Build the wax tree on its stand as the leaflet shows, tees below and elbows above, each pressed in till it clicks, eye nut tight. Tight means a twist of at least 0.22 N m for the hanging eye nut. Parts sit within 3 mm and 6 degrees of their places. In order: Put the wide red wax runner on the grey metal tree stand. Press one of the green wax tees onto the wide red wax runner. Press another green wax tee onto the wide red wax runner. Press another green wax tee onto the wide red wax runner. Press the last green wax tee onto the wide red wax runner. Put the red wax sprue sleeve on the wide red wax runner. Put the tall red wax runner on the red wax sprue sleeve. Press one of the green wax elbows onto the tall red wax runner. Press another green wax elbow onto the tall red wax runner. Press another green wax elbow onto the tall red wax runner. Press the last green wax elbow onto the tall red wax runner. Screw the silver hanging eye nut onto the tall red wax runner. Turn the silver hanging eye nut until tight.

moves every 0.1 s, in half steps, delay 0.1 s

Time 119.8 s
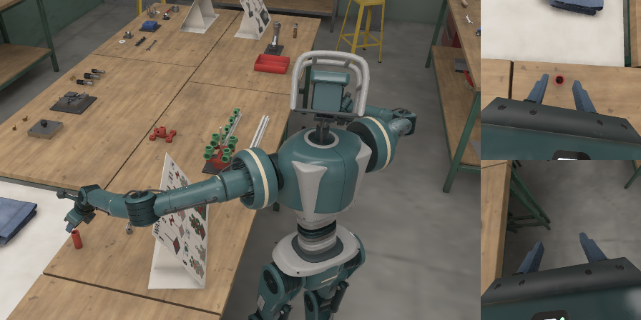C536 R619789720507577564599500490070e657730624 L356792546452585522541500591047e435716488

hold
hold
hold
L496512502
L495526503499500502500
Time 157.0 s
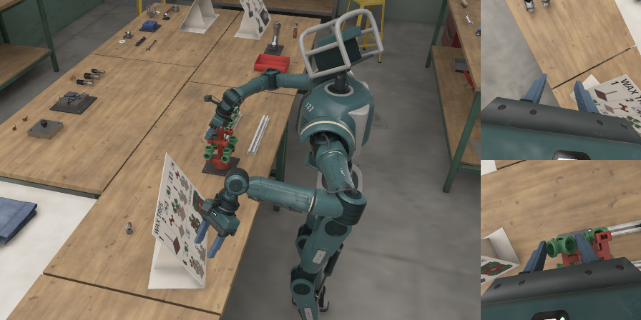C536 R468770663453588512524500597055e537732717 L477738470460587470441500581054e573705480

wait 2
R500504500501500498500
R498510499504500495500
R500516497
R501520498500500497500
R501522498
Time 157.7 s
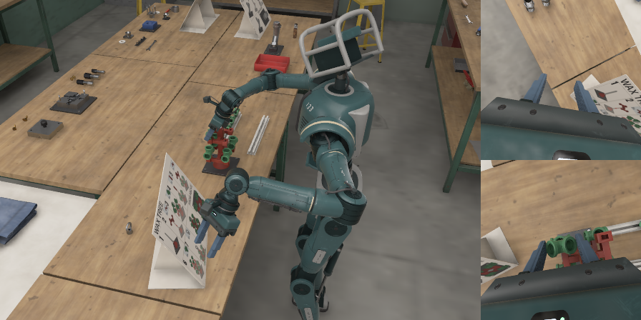C536 R468771663455588514525497597055e536732716 L477737470460587471441500581054e573704480

R500524500
R500526500
R500522497
R500512497
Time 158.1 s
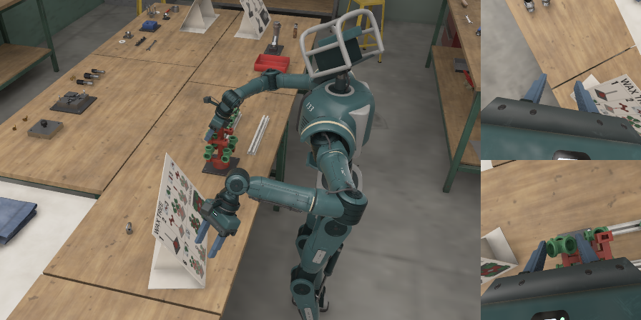C536 R468772663455588513525498597055e536733716 L478738470460587471441500581054e573704480

R501500498498498499500
R501490498499498502500
R501486498497500503500
R501486498
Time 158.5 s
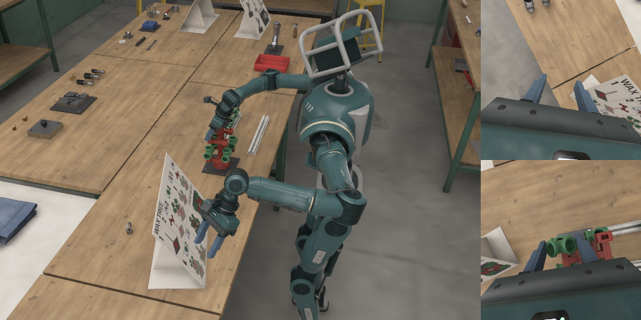C536 R468771663454588513524498597055e537733717 L477738470460587470441500580054e573705480

hold
hold
hold
hold
R500506500500500500514e500494503
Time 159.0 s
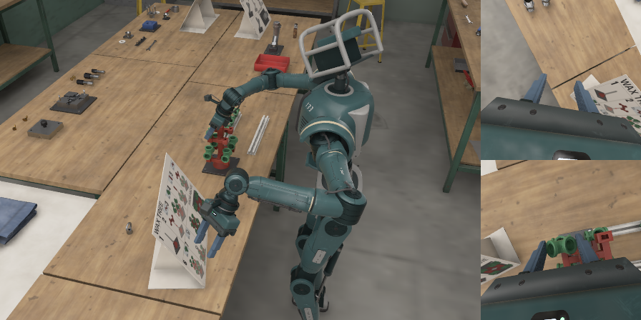C536 R468770663453588512524500597055e537732717 L477738470460587470441500581054e573705480

R500512500
hold
R500504500
hold
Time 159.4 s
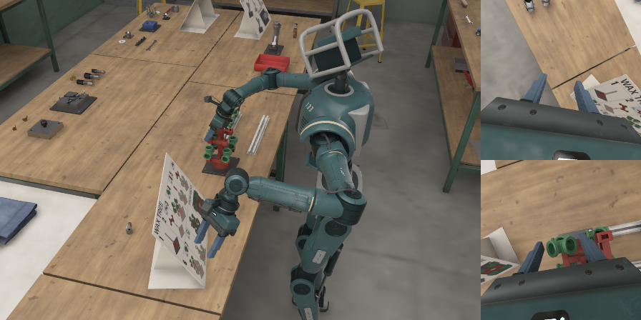C536 R468771663453588512524500597069e537732717 L477738470460587471441500581054e573705480

R503496500
R510478498
R517456498
R523440503
R526436516
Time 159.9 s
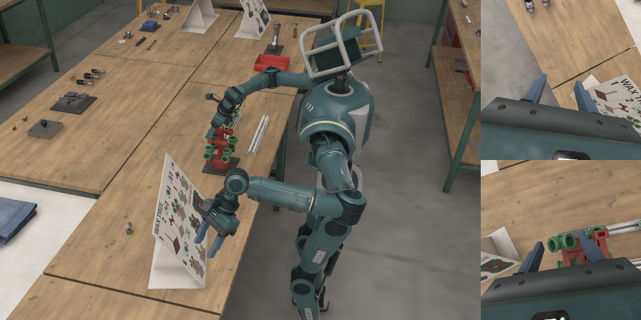C536 R470766662453588512524500597069e537730718 L477738470460587470441500581054e573705480

R528446551502500501500
R529464588
R528492611500502503500
R526520617500502503500
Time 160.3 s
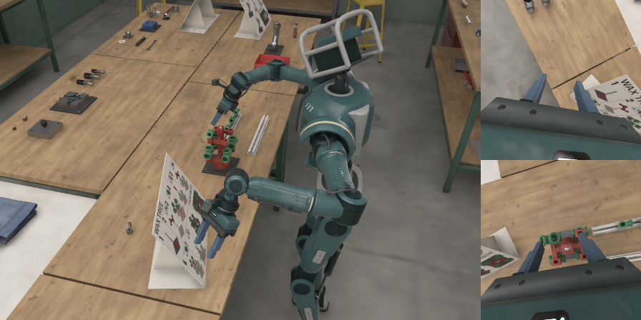C536 R476755673452587512524499597069e544725727 L477738470460587471441500581054e573705480

R521546613500500503500
R518562608500500503500
R516574601
R514582594502502504500
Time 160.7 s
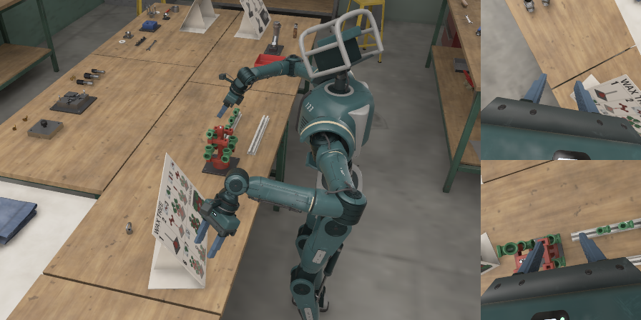C536 R481761695451586512524500597069e565726740 L477738470460587471441500581054e573705480

R513590588
R513592585500500503500e554500513
R514592584500500503500
R514590581502502504500
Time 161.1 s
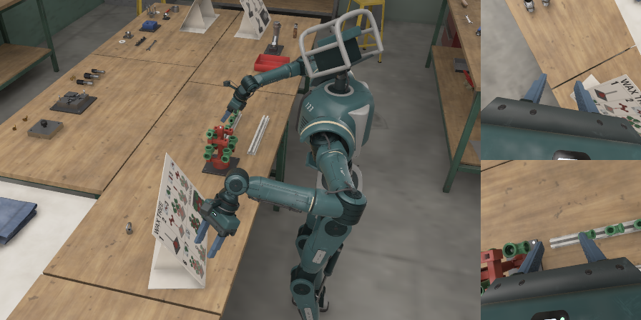C536 R484783718449585513525500597069e580728744 L477738470460587471441500581054e573704480

R512572564
R509550546
R504524524
R502508507
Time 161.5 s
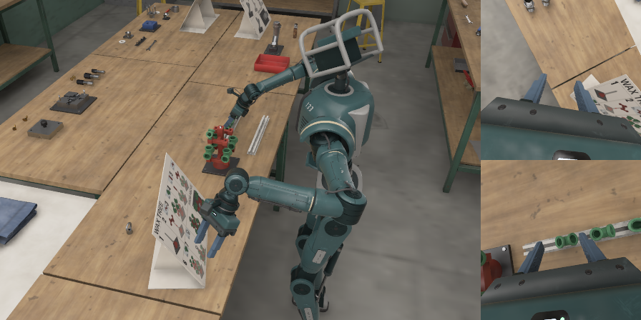C536 R487797731448584514526500597069e585729744 L477738470460587471441500581054e573704480

hold
hold
hold
R494520501500498503500
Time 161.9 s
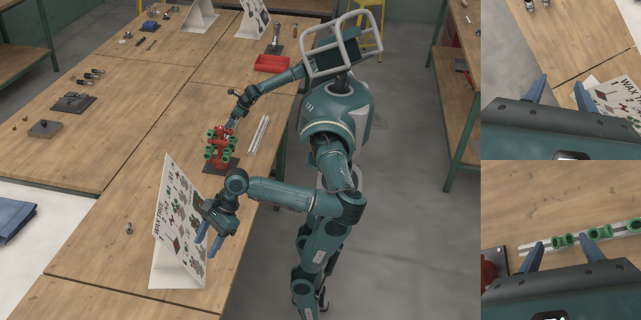C536 R487800733448584515526499597069e585729744 L477738470460587470441500581054e573704480

R492542501
R490550502
R490546502
R494528501
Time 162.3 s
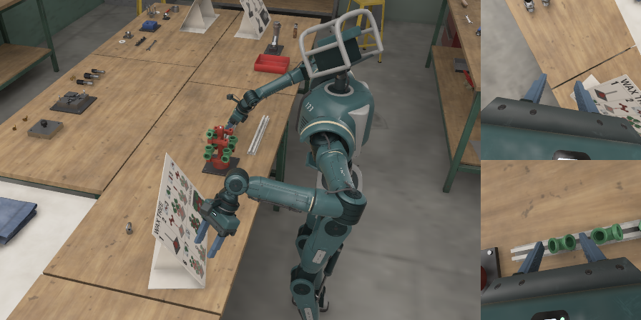C536 R486807734447583514525499597069e583733743 L477738470460587470441500581054e573704480

hold
R500500500
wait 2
R500500500500498500460
R500500500500498500460
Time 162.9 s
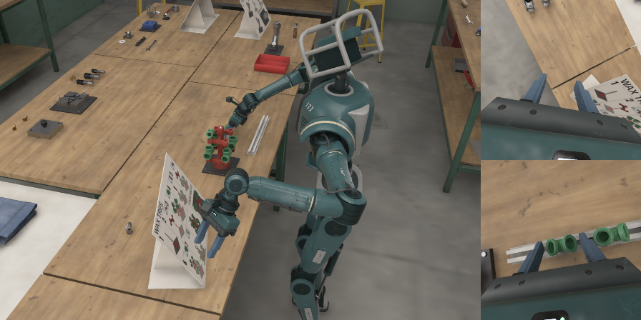C536 R485810734446583514525499597069e582735742 L477738470460587471441500581054e573704480

R502500501500500500460
R500500500500502500460
R500500500500500500490
R500500500500500500490
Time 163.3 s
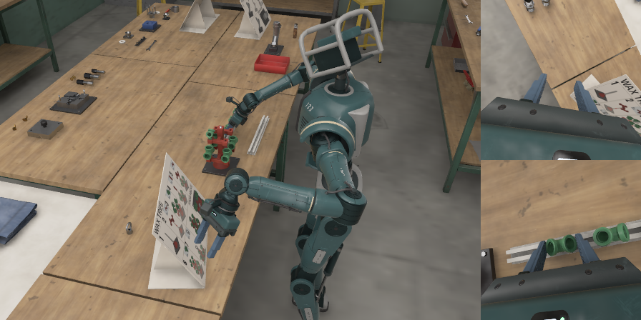C536 R485810734446583514525499597055e582735742 L477738470460587471441500581054e573704480

R500490500500500500490
R500470500
R499444492
R502420476
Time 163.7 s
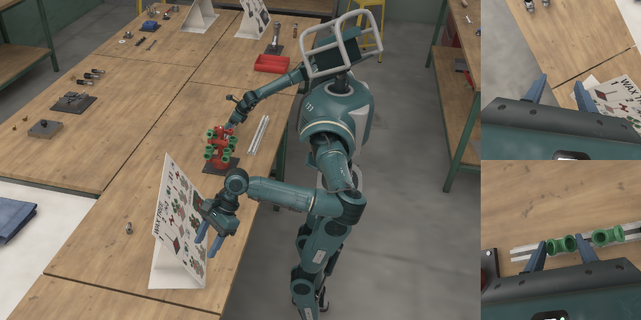C536 R485807734446583514524499597055e582733743 L477738470460587470441500581054e573704480

R504408457e504466508
R507410441
R507414428
R508420421
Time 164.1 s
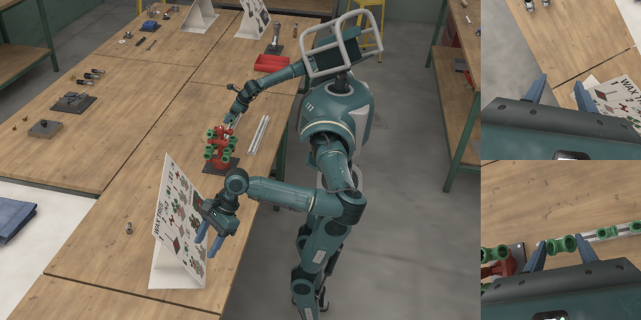C536 R486786723446583514524500597055e584727745 L477738470460587470441500580054e573704480

R510428415
R511434408500498500500
R510442402
R511454395
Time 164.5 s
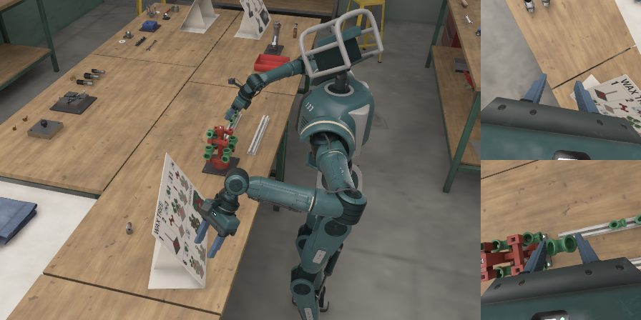C536 R488771704446583514524500597055e578726744 L477738470460587470441500580054e573704480

R508470398e425512472
R505486409e427510469
R502496432e443512472
R502500463
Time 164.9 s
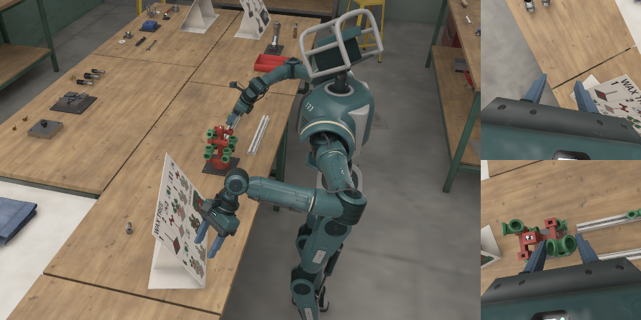C536 R490765682446583513524500597055e563729738 L477738470460587470441500580054e573704480

R499500486
hold
R500502500
hold
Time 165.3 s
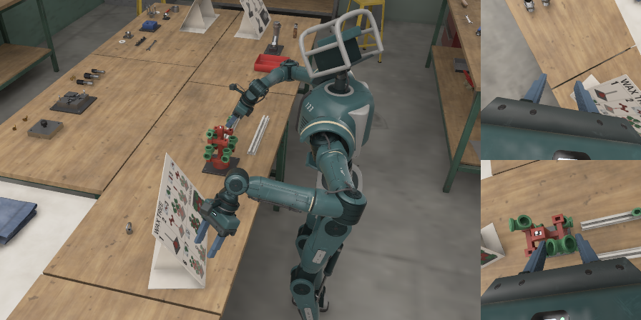C536 R490765679446583513524500597055e558730735 L477738470460587470441500581054e573705480

hold
hold
R500508500501500498500
R497516500
R497516500
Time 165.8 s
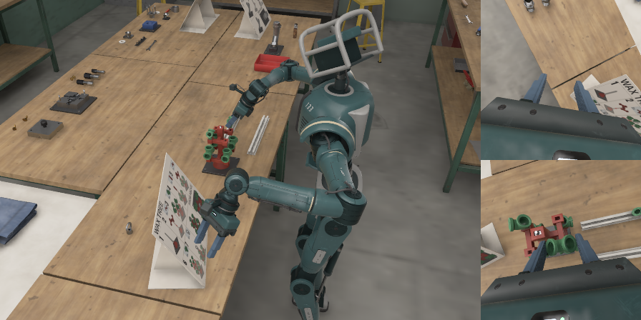C536 R490766679446583514524500597055e558730735 L477738470460587471441500581054e573705480

R500512500500498500500
R501510498
R500510500
R500510500
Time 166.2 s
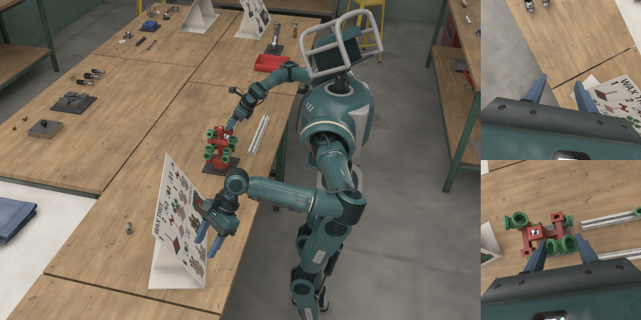C536 R490769679446583513523499597055e559732735 L477738470460587471441500581054e573705480

R500508500
R500504500
R500502500
hold
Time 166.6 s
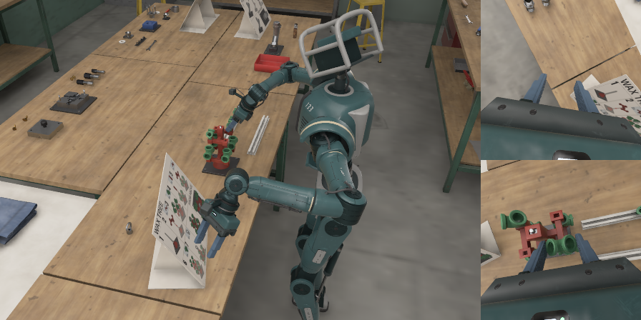C536 R490771679446583513523499597055e559732735 L477738470460587470441500581054e573705480

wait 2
R500504500499500502500
R502510501497500503500
R502516501497500503500
R502524501
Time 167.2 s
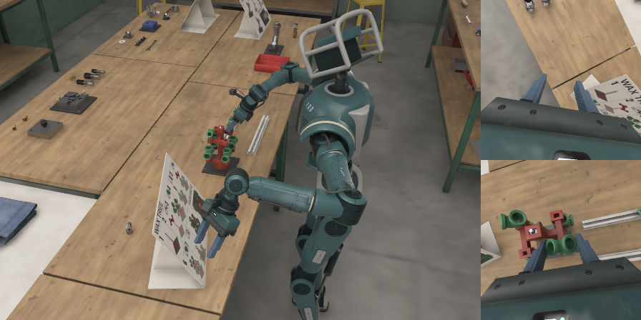C536 R490771679445583513523500597055e560733736 L477738470460587471441500581054e573704480

R502526501
R502528501
R500528503
R500526503
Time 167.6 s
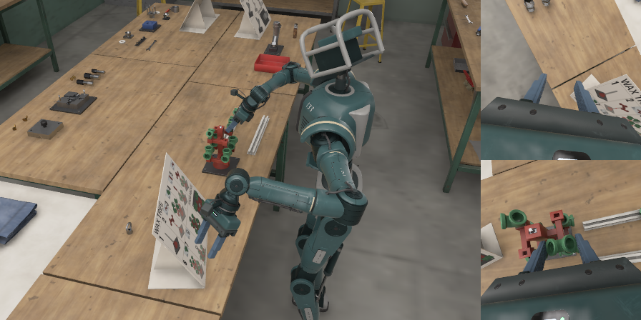C536 R490771679443581512523502597055e561733736 L478738470460587471441500581054e573704480

R500516503
R502504501501500493500
R500496500504500493500
R500490500504500493500
R500490500
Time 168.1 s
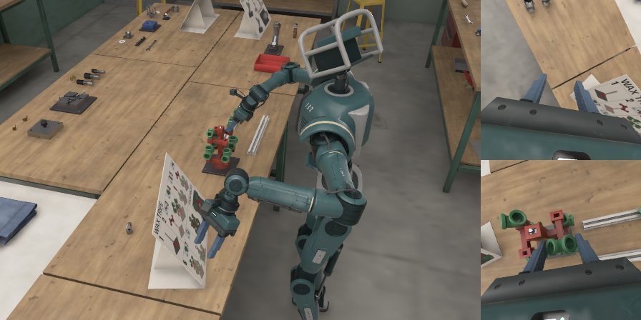C536 R490771679445582512523501597055e560733735 L477738470460587470441500580054e573705480

hold
hold
hold
hold
R500506500500500500514
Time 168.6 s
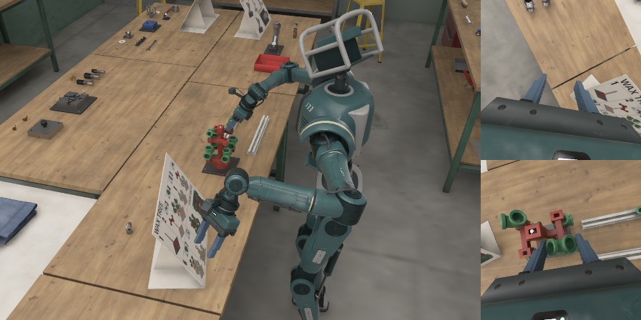C536 R490770679447584513523499597055e559732735 L477738470460587470441500581054e573705480

R500512500
hold
hold
hold
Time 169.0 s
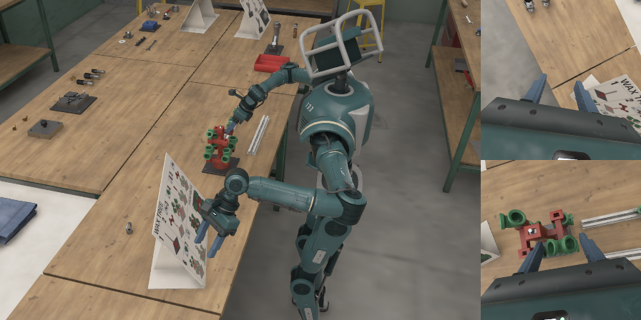C536 R490771679447584513523499597069e559733735 L477738470460587471441500581054e573705480

R502498501
R511480499
R520456498
R529438506
R532432524
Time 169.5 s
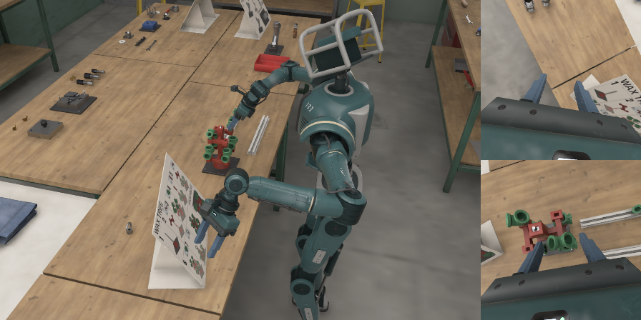C536 R493765679447584513523500597069e559731736 L477738470460587470441500581054e573705480

R529454560500500497500
R522486593
R509520609498502496500e605470537
R501544609498502496500
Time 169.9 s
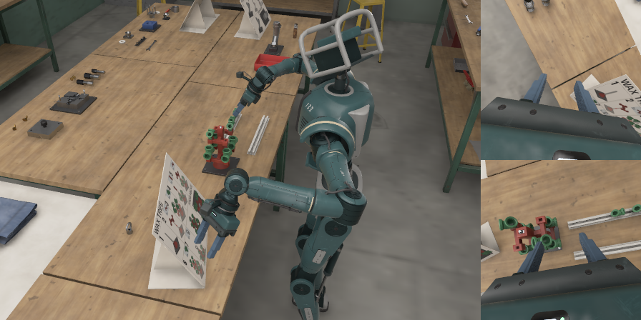C536 R498757691448584513523500597069e572724742 L477738470460587471441500581054e573705480

R495558607498500496500
R492566605500500497500
R489570602500502497500
R489574599500502497500
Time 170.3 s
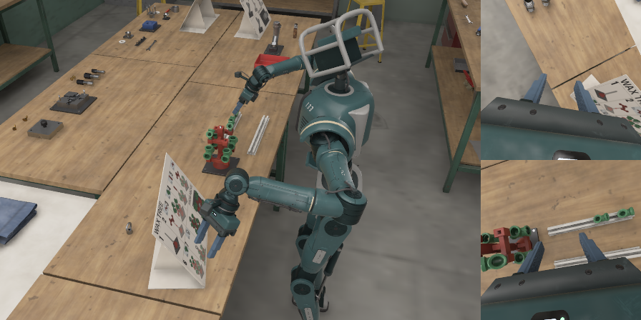C536 R497771718451586513524500597069e590721746 L477738470460587471441500581054e573704480

R485576597500502497500
R487578595500502497500
R485578594498502496500
R486576589
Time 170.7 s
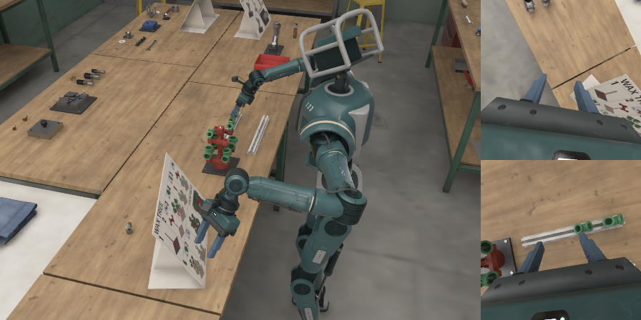C536 R495786737453587513525500597069e593722746 L477738470460587471441500581054e573704480

R489562571
R492542548501500498500
R495520522
R498506506
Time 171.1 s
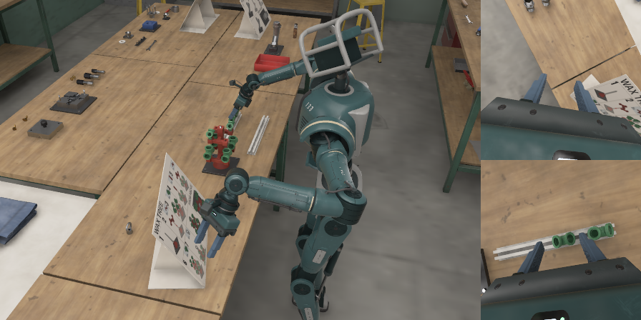C536 R493799754455588512525499597069e589726745 L477738470460587470441500581054e573704480

hold
hold
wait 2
R496520499499498502500
R492542501
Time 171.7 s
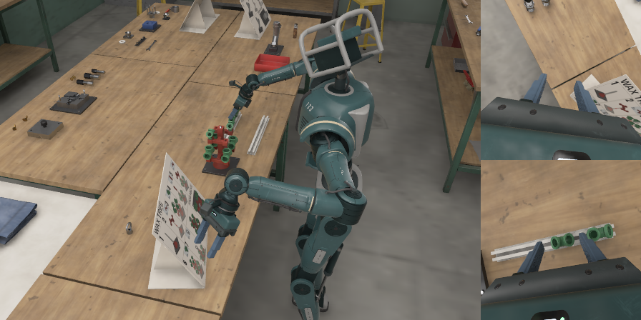C536 R492800754455588513525499597069e588727745 L477738470460587471441500581054e573704480

R490552502500498500500e477518494
R492546504
R496526502
hold
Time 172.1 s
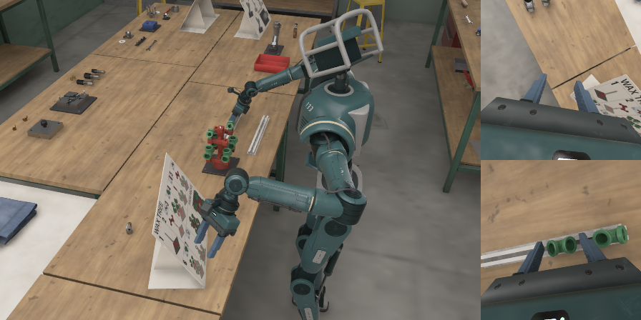C536 R490810754454588511524500597069e584730744 L477738470460587470441500581054e573704480

hold
R500500500
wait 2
R500500500500500500460
R500500500500500500460
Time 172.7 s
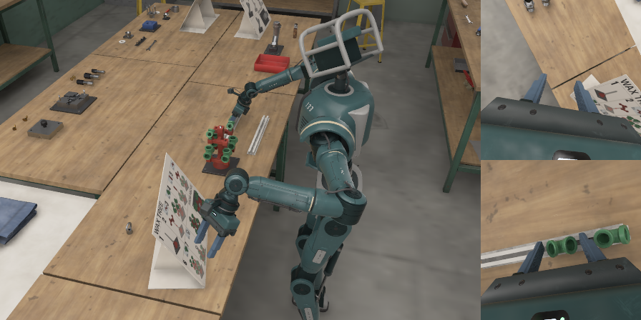C536 R490810754454588512524500597069e584731744 L477738470460587471441500581054e573704480

R500500500500500500460
R500500500500500500460
R500500500500500500490
R500500500500500500490
R500488500500500500490
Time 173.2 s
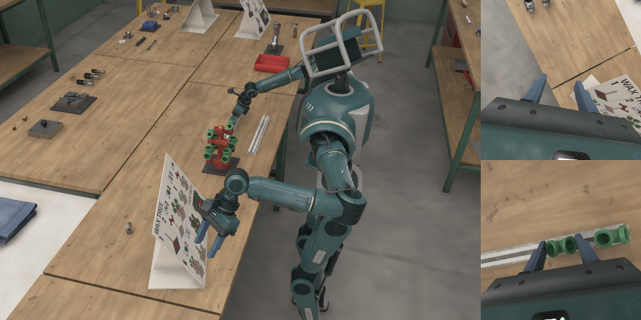C536 R490810754454588512524500597055e584731744 L477738470460587471441500581054e573704480

R500466500
R496442489
R493424468
R489416447
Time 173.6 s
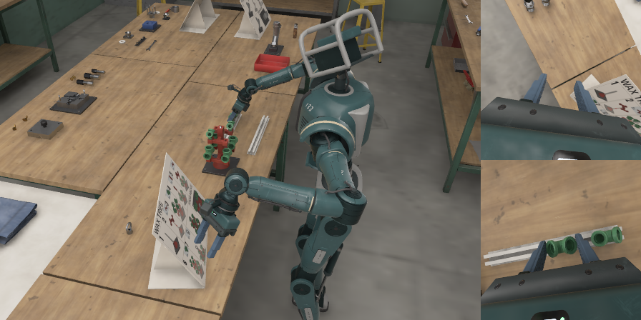C536 R490803753454588512524500597055e586728744 L477738470460587470441500581054e573704480

R481418428
R479424415
R478430407500498500500
R478436404
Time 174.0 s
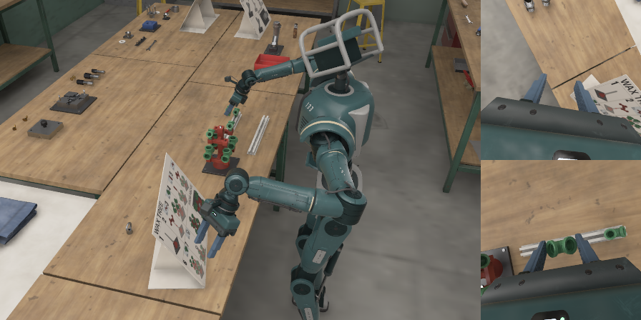C536 R486786739454588512524500597055e585725745 L477738470460587470441500580054e573704480

R477442401
R476446400e437498485
R474450396
R474458393
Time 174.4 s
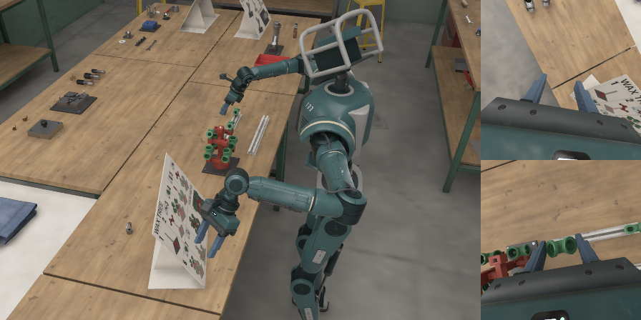C536 R482774720454588511524500597055e575725743 L477738470460587470441500580054e573704480

R475468392
R477480396500498500500
R478494404
R481502428
